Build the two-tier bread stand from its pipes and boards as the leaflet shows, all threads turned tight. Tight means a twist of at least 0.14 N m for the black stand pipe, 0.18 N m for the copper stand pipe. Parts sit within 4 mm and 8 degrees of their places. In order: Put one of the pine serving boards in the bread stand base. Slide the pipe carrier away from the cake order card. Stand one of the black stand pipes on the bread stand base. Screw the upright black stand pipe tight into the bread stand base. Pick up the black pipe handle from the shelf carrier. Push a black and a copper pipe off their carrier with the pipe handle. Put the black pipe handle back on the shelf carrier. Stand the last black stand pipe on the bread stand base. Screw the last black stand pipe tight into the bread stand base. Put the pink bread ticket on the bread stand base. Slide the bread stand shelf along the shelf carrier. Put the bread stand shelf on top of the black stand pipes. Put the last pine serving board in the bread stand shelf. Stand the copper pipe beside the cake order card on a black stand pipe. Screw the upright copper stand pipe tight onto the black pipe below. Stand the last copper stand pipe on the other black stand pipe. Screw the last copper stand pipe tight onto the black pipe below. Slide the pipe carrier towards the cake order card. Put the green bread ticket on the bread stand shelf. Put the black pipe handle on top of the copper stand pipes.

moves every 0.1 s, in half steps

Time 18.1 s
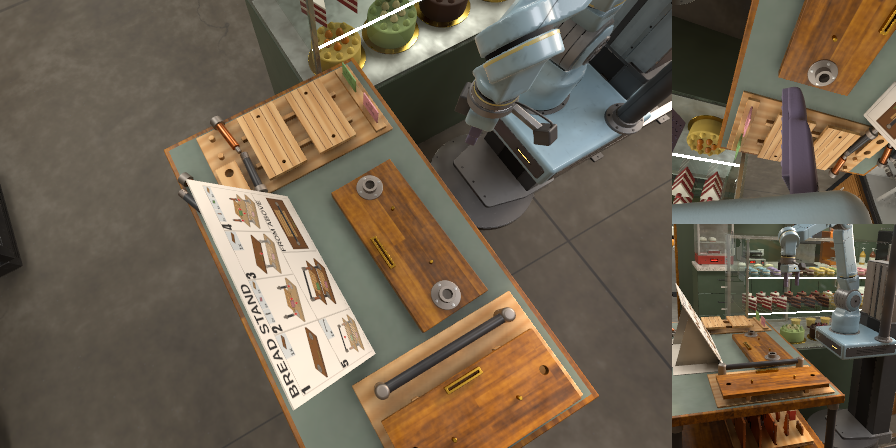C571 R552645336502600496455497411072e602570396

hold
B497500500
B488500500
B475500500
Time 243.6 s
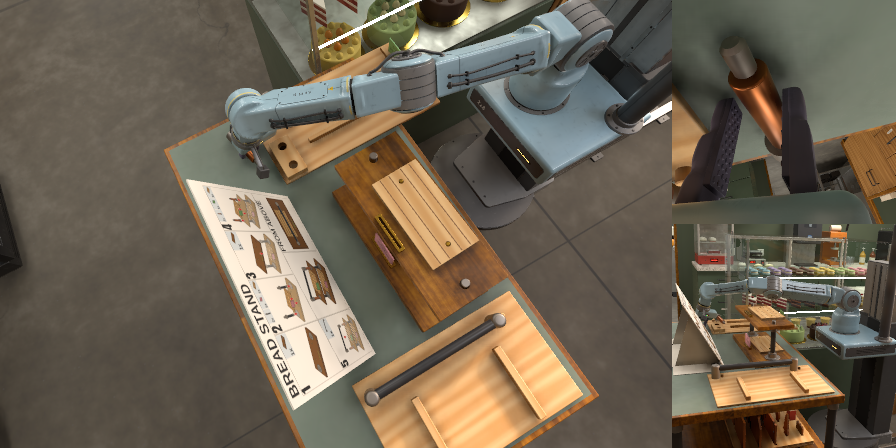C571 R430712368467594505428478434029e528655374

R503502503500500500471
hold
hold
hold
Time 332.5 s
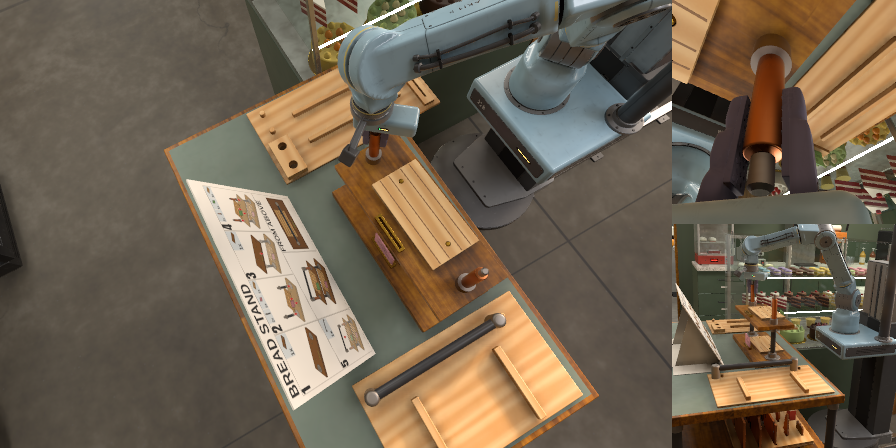C571 R508657343500600499405500531020e586590359

R503500507500608500500
R505500506500606500500
R507500506500604500500
R509500505500606500500
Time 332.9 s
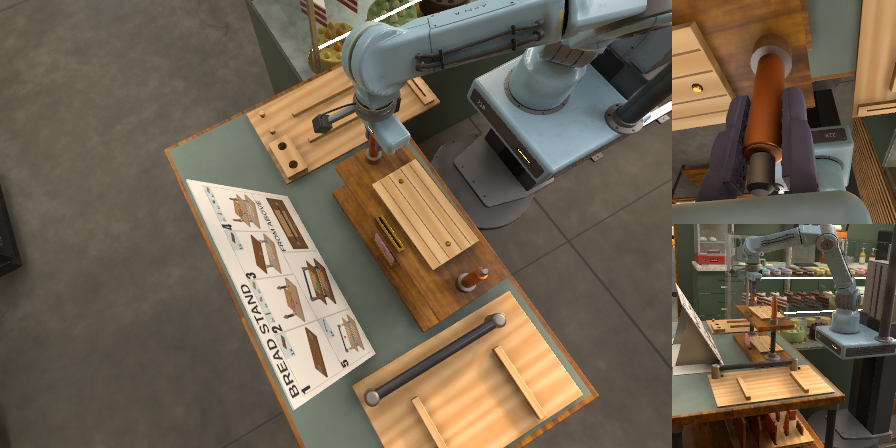C571 R509657344500600499448501585020e588591355

R508500503500602500500
R509500500500604500500e514516472
R508500499500602500500e513522466
R507500497502602499500
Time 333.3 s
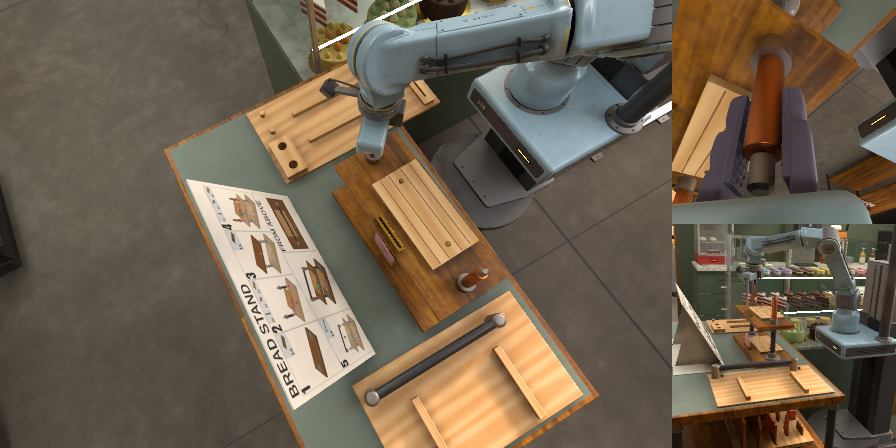C571 R511657345500600499533501595020e591594350

R507500497500602500500
R506500495501598502500
R506500493502598499500
R504500494500600500500
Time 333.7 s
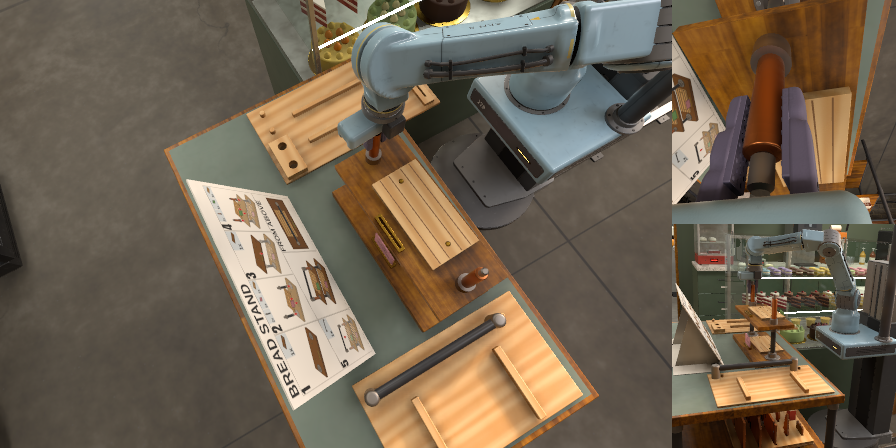C571 R513657343500600499588500548020e593597346

R503500492500600500500
R500500491502600499500
R500500491502598499500
R499500492502598499500e500524476
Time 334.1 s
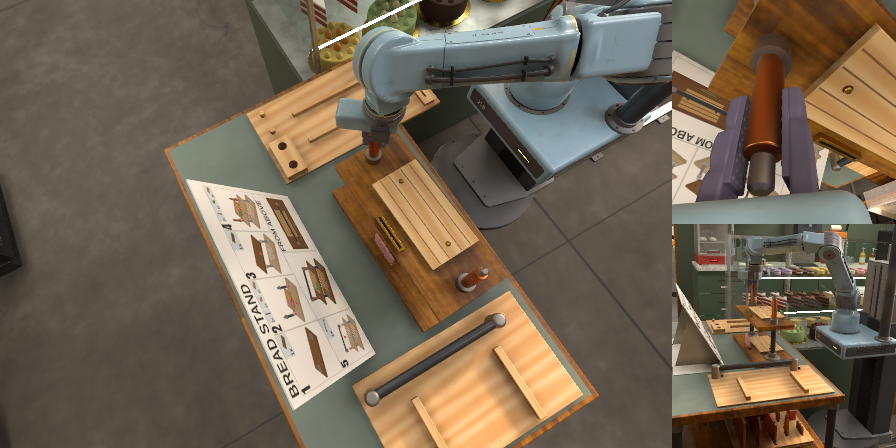C571 R513657342500600499597500474020e594599343

R497500493502596499500e498540466
R498500495502576499500e498536470
R499500498502540499500
R500498500502510499500
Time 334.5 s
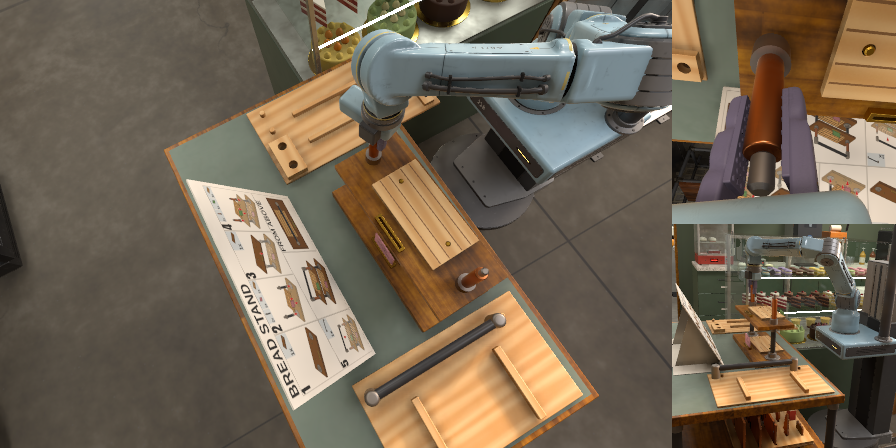C571 R512657341500600499576499436020e594606338

hold
hold
R500498500502500499510
R500498500502500499509
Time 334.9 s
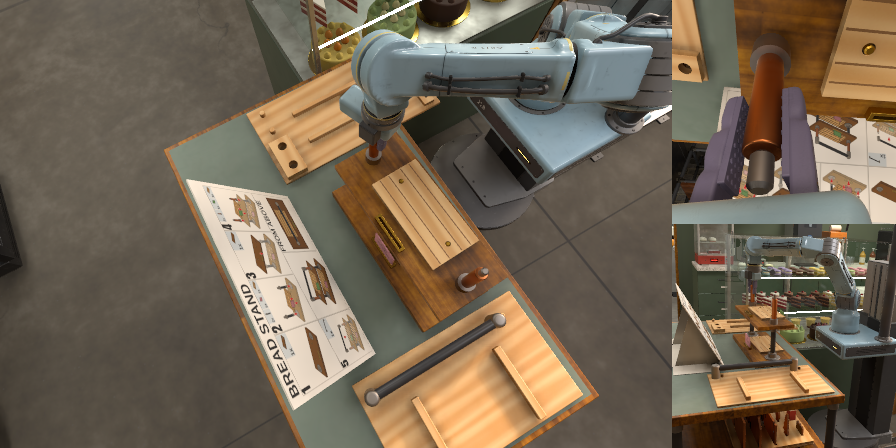C571 R512657340500600499576499435023e593606338

R501500502
R501502502500500500500
R503502501500482500500
R508500503500444500500e506466528
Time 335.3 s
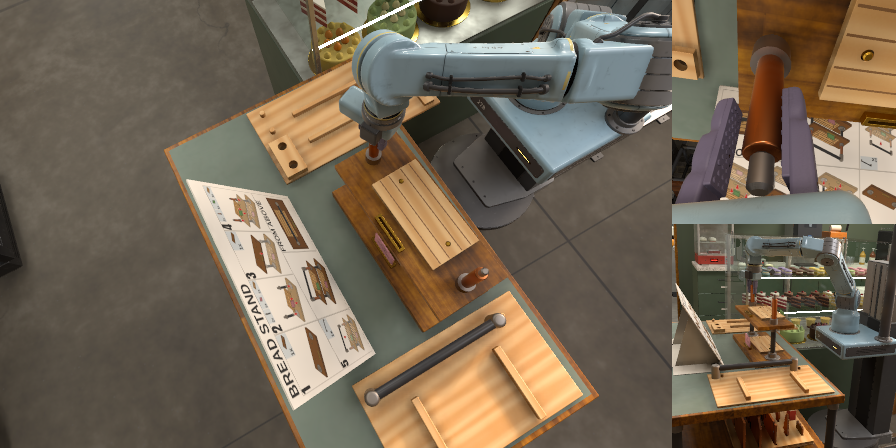C571 R513657341500600500583499444029e594605338

R509500505500414500500e507444550
R507498510500406500500e504456542
R502500510500404500500e500476524
R500500511500402500500
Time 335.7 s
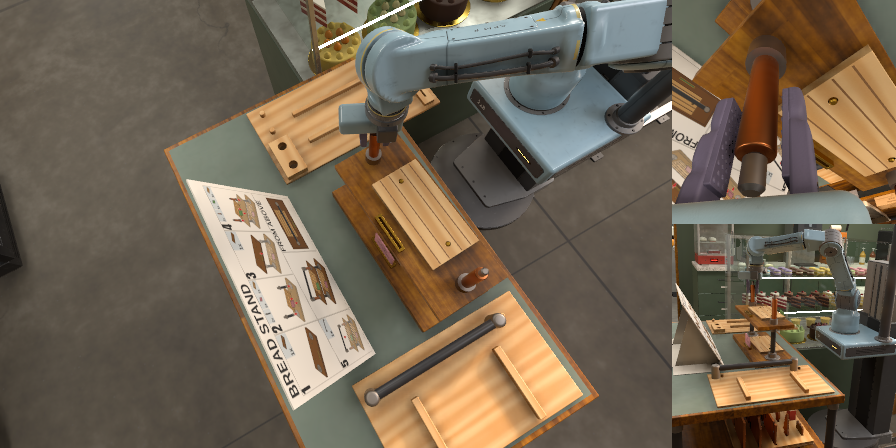C571 R514657343500600500599500512029e594597346

R497500512500402500500
R494500511500402500500
R493500510500400500500
R491498509500398500500
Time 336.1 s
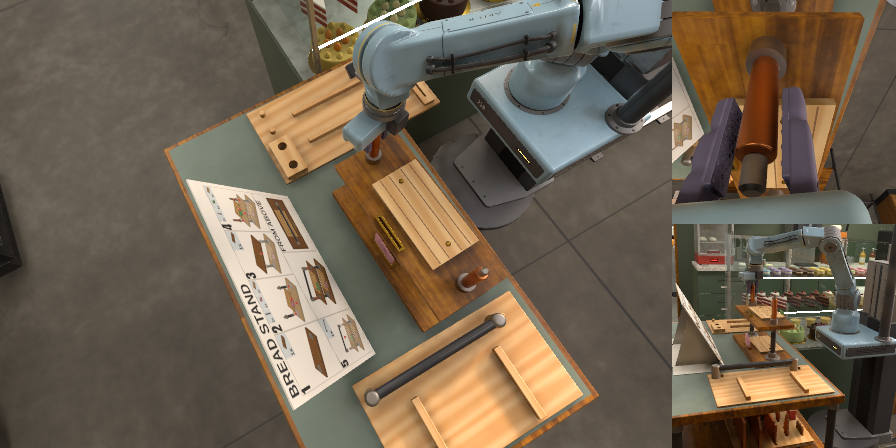C571 R513657345500600500564500577029e593593350

R490500507499398498500
R489500505499398498500
R486500504500394500500
R487500499498394501500
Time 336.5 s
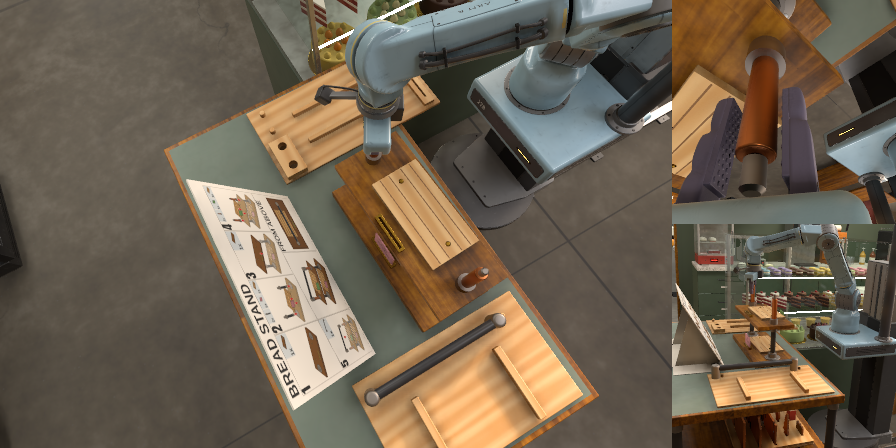C571 R510657346500600500491500600029e590591355

R488500497499394498500e485496516
R487500495500396500500
R490502492500394500500
R491500491500392500500
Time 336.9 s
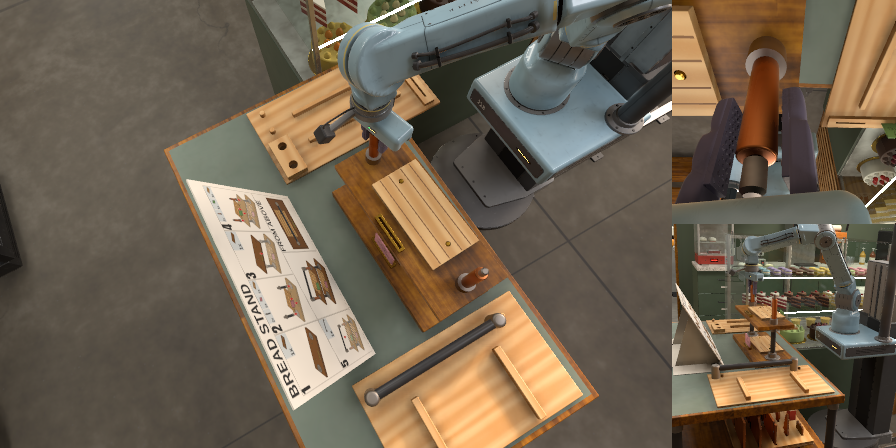C571 R508657344500600499423500563029e586589359

R493498490500394500500
R497500488499396498500
R501500488499392498500
R505500491500422500500
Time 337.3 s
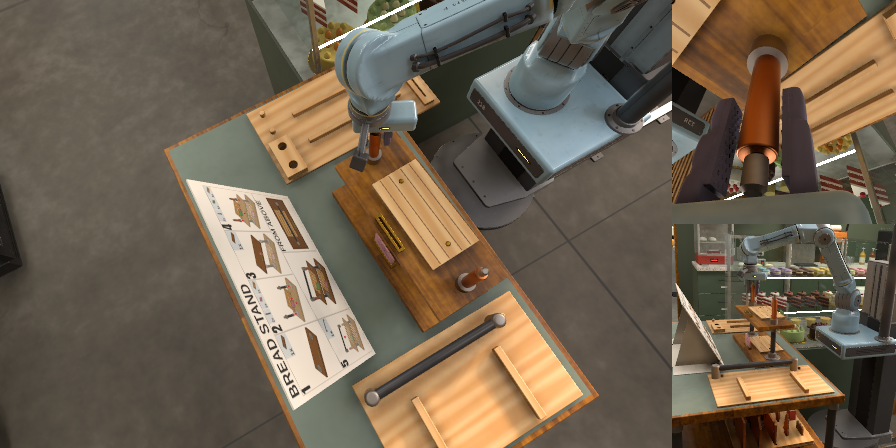C571 R507657342500600499400500490029e584588363

R505500496500466500471
hold
hold
hold
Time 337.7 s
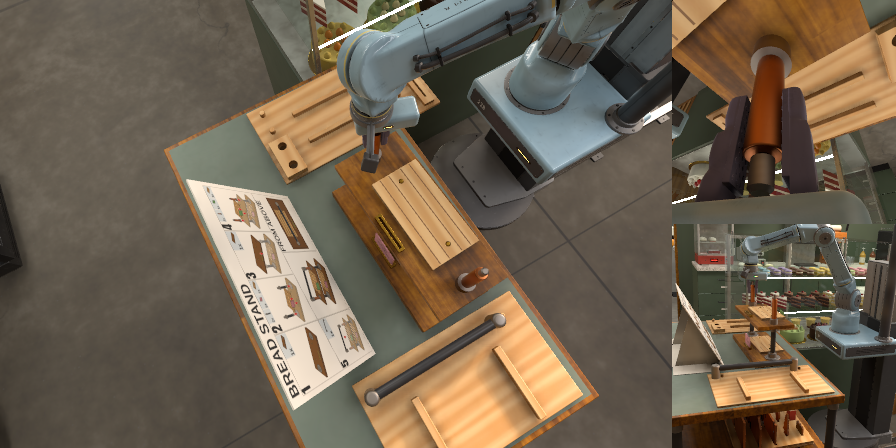C571 R508657342500600499401500483020e584587364

R500500500
R499500503500526500500
R499500507500568500500
R501500508500596500500
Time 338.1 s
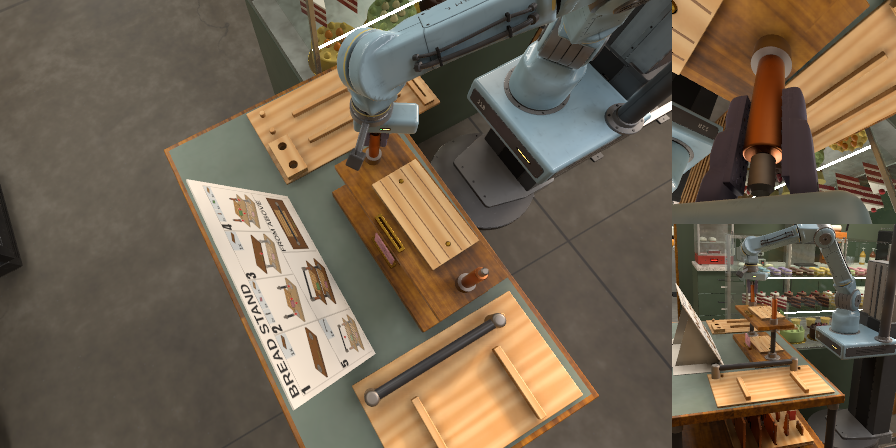C571 R508657342500600499401500517020e584588363

R501500508500600500500
R503500507500600500500
R505500506500602500500e513510476
R507500506500604500500
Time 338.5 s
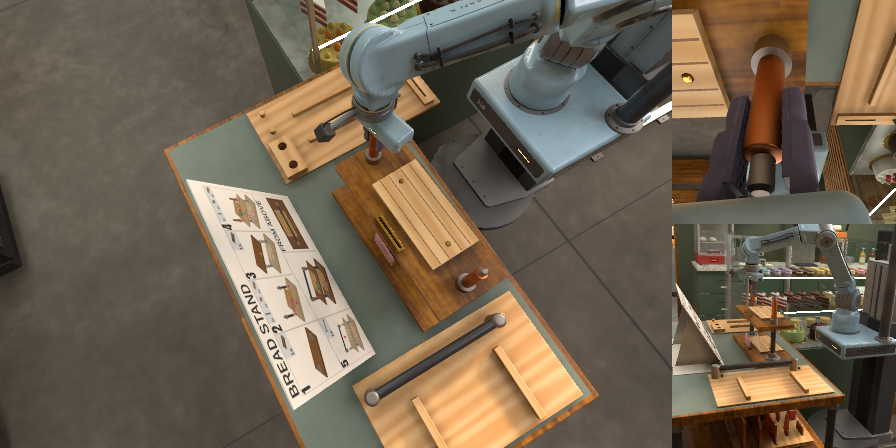C571 R509657344500600499441501581020e587589359

R509500505500600500500
R508500503500600500500
R509500500502602499500
R508500499502602499500
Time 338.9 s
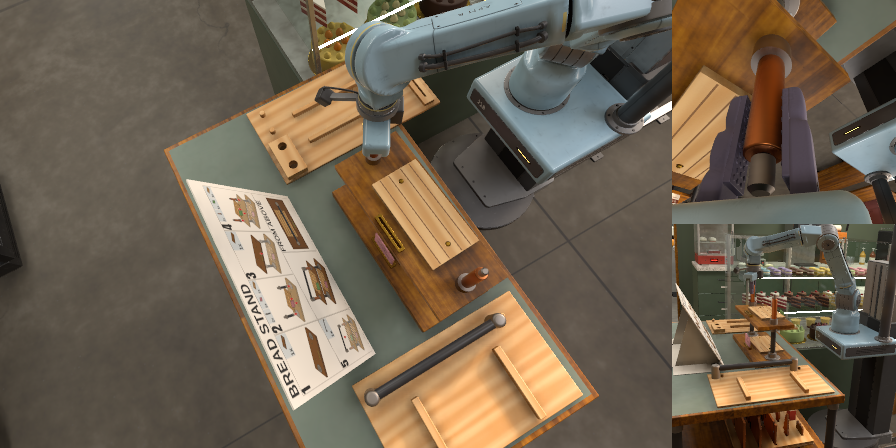C571 R511657345500600499514501599020e590591354

R508500499500600500500
R509500496501604502500
R506500495500602500500
R506500493500594500500
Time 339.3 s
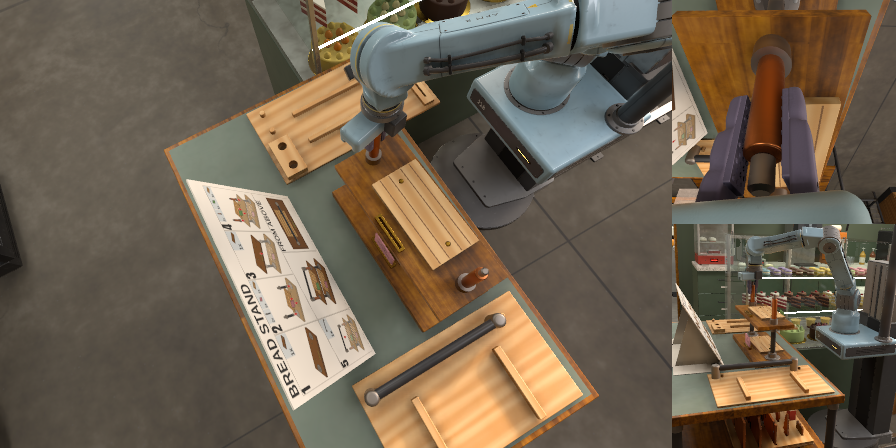C571 R512657344500600499578501562020e592594350

R504500494502582499500
R502500495502572499500
R501500493503568501500
R501500493502570499500
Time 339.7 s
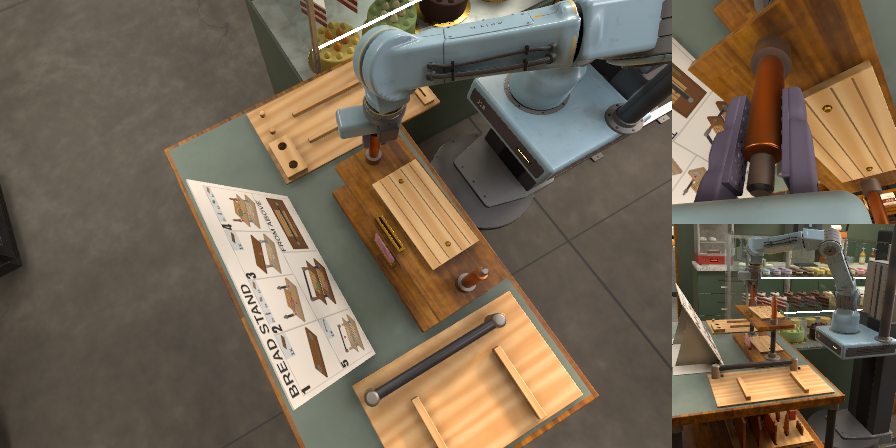C571 R513657343500600500599500512021e593596347

R499500492500570500500
R498500496500552500500
R499500498500524500500
hold
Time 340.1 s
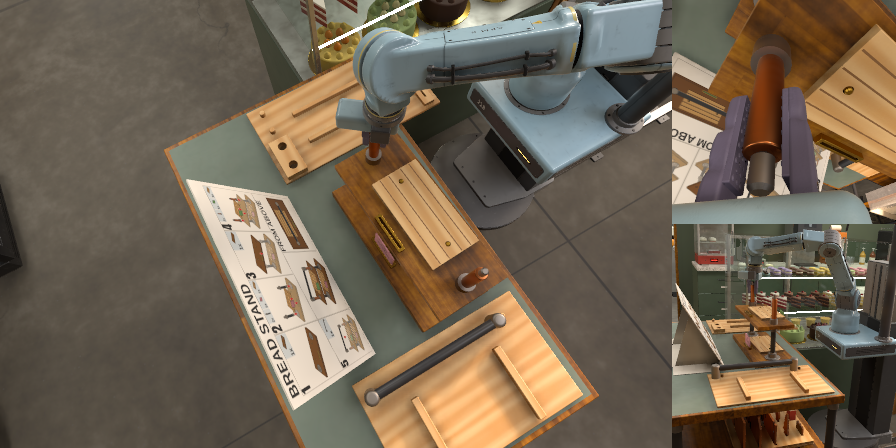C571 R513657342500600499598500482020e594597346

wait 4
R498502501
hold
hold
R499502498500530500500
R498502495500558500500
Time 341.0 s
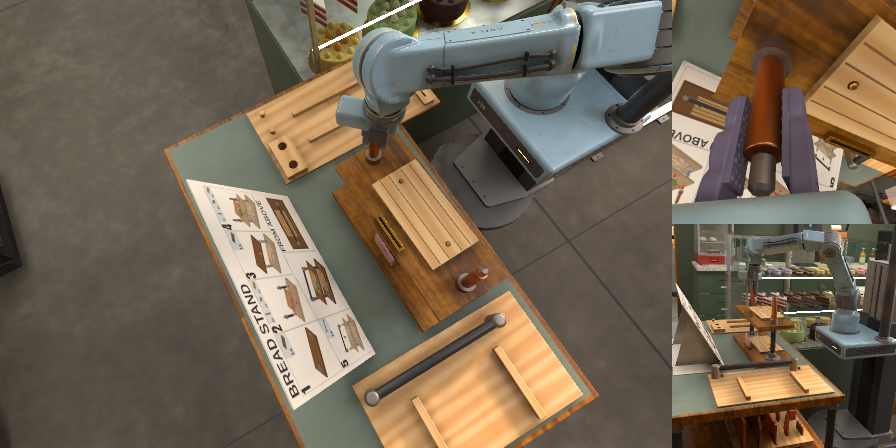C571 R513657342500600499595500468020e594598345

R495502494500568500500
R496502495500566500500e498516486
R497502497500542500500
R497502499500516500500
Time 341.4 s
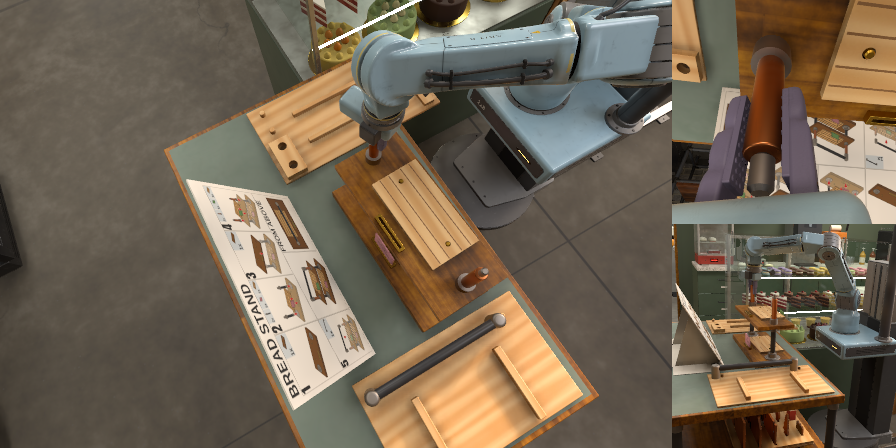C571 R512657341500600499577499436020e593600343

hold
hold
R498502501500502500522
hold
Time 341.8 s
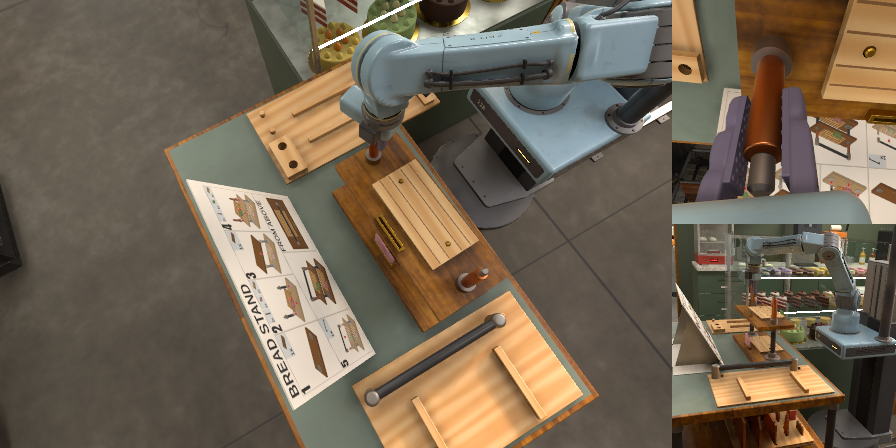C571 R512658341500600499576499436023e593600343

hold
R498500501500500500500
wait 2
R500500500
R503500497
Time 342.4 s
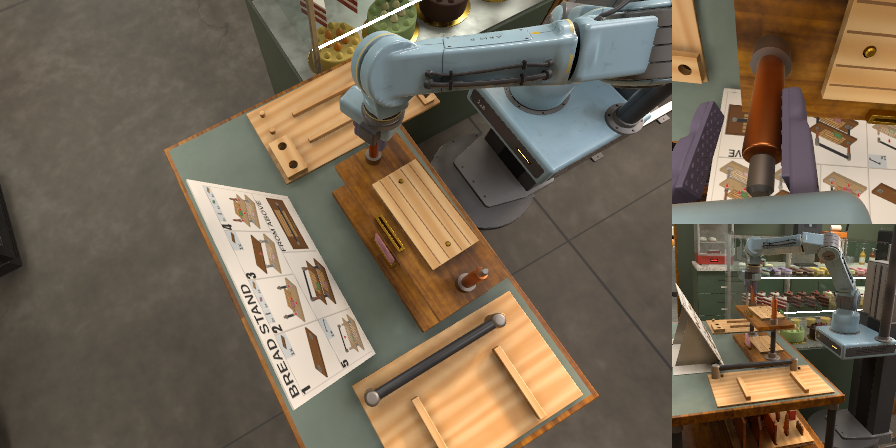C571 R512658341500600499576499435042e593600343

R507500492
R509500491497494503500
R508498494492486506500
R507494497485476511500
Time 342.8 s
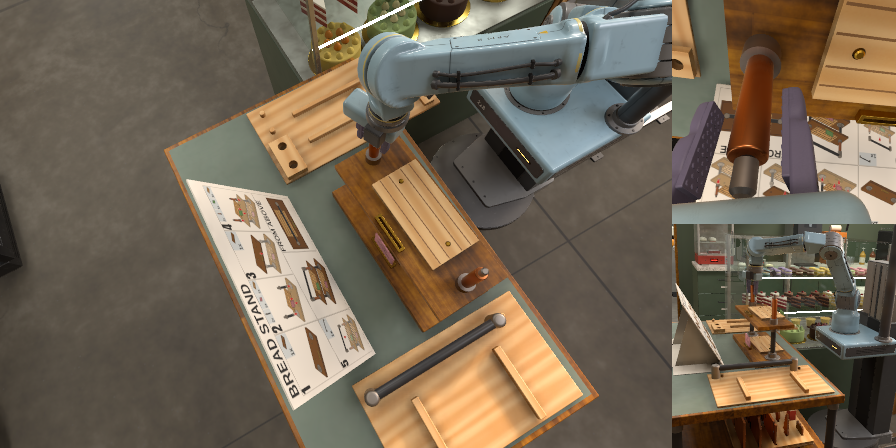C571 R514657339498600496579499439042e596599343

R504494500480466514500
R503492503472456515500
R502490505465448516500
R504490509457442513500
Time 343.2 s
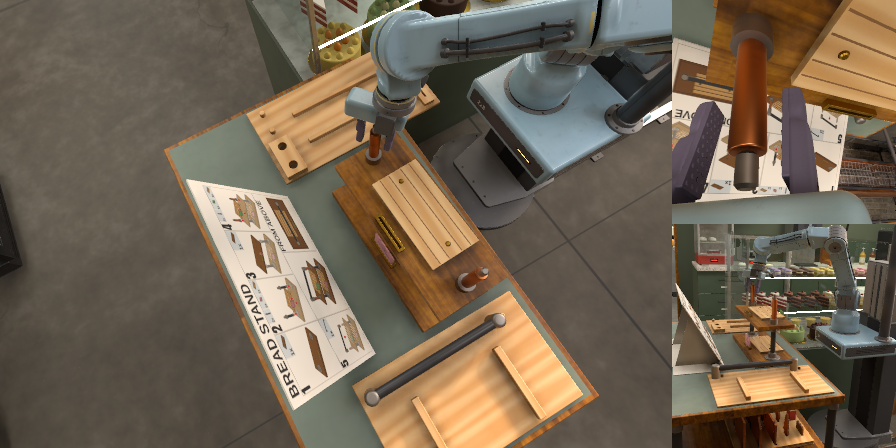C571 R515656340492596474594499467042e599591351

R504492509454436510500e464460567
R503496512453436504500e442476561
R502500510453436499500e423492559
R499508513457440493500e412510548
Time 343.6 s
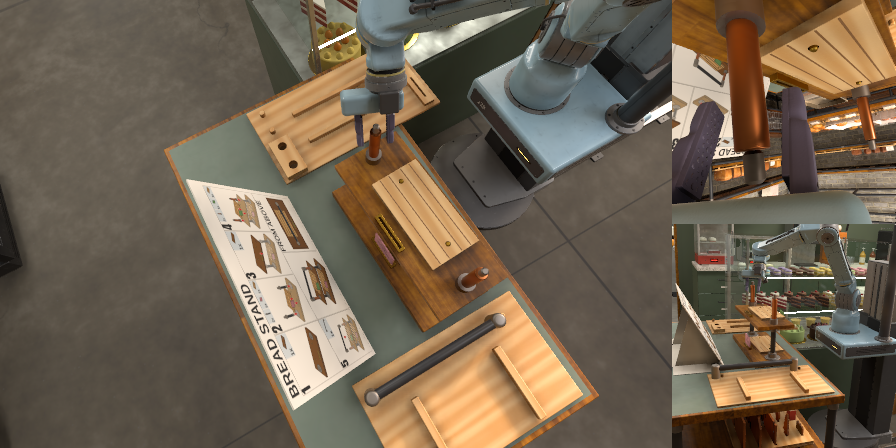C571 R516655342509581443599499515042e587586364

R500518511460440489500
R498526510465442485500
R497532512468444482500
R496538511472448482500
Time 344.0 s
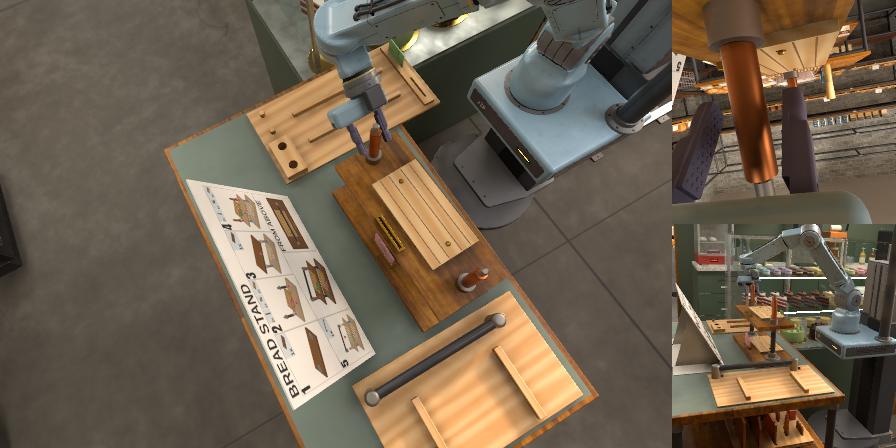C571 R516659344544561434583500556042e566593372

R497538508480458485500
R499534507488468488500
R498532505494478492500
R499524503498488496500
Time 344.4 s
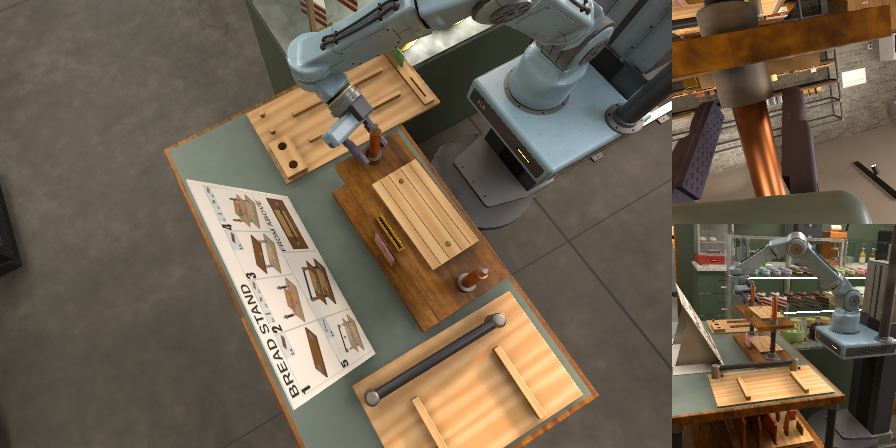C571 R515667345565550442566500575042e553602375

R502518499
R500510500
hold
hold
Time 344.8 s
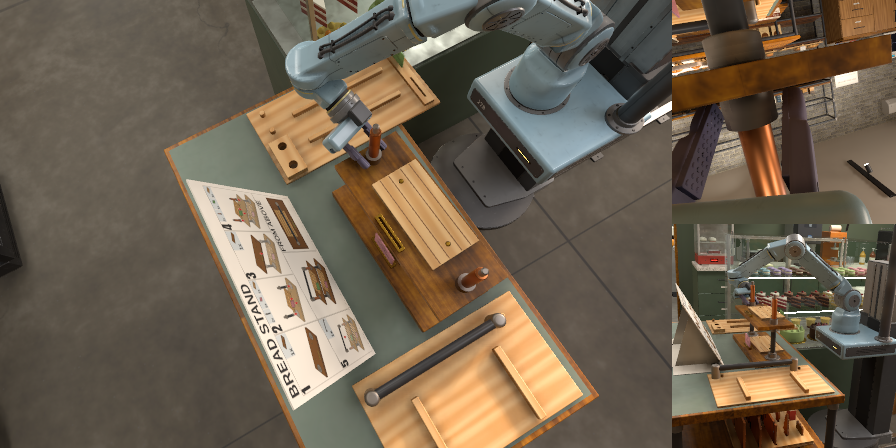C571 R515669345566549444565500576042e552604374

hold
R497500497
R495500494500500500480
R495500494
hold
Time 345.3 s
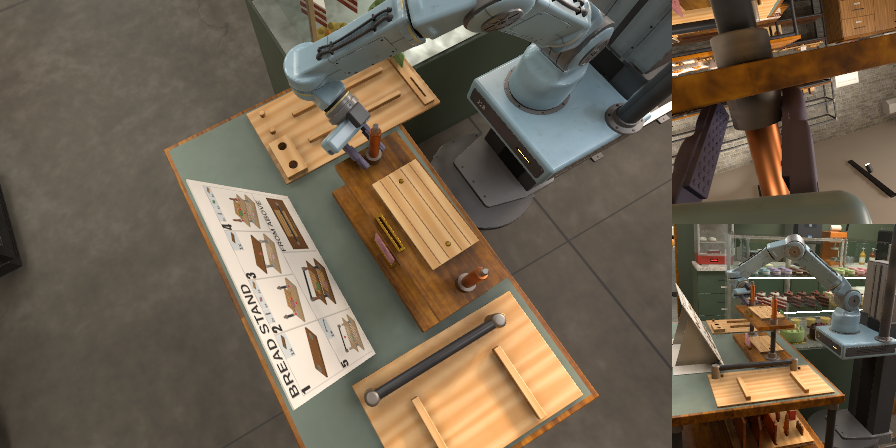C571 R514669344566550444565500576034e551605374

R500500500
hold
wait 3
R500500500500502500500
R500500500500510500500
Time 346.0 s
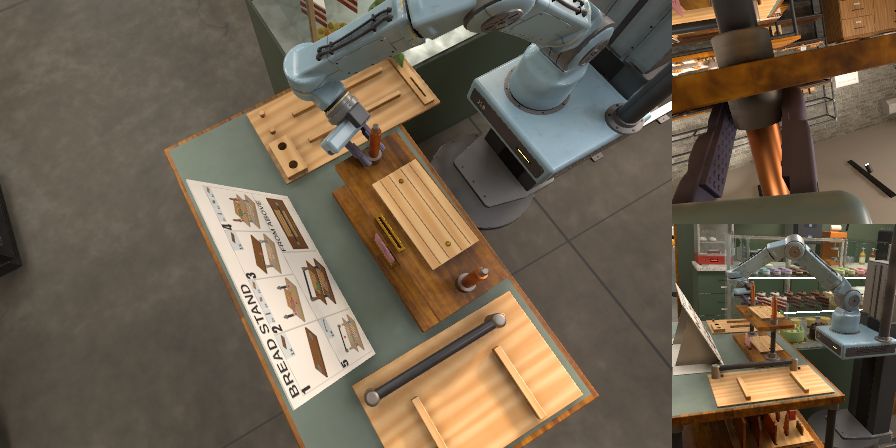C571 R514669344566550444565500576031e551605374

R501500497500520500500e515490489
R501500497500526500500
R502500495500528500500
R502500495502530499500
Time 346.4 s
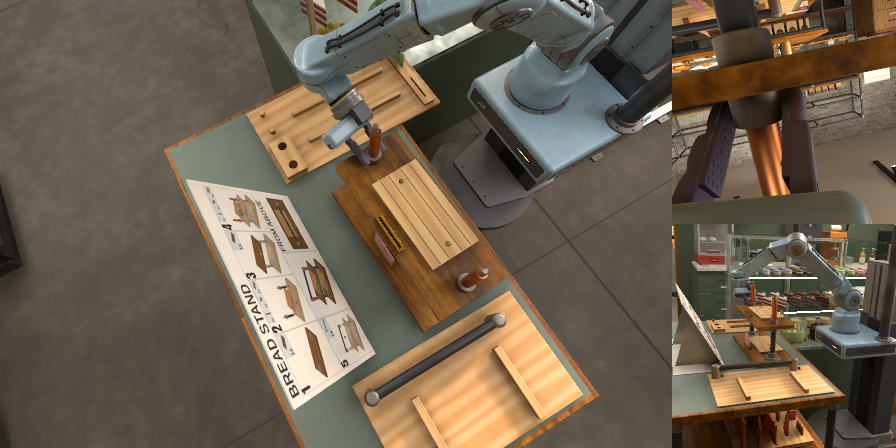C571 R514669344556549433576500565032e555602373

R502500495502530499500
R500500496500526500500
R499500498500522500500
R498500501502514499500
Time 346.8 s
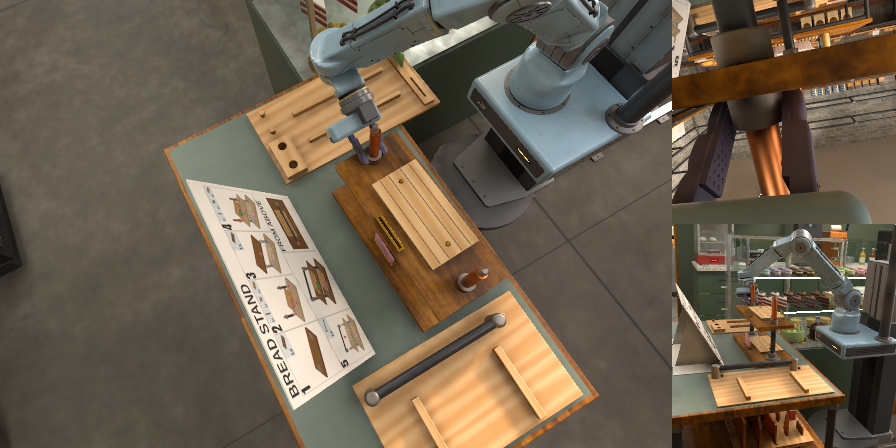C571 R515670342542549424587500549031e559598372

hold
hold
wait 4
R499500503500502500500
R499500503500504500500
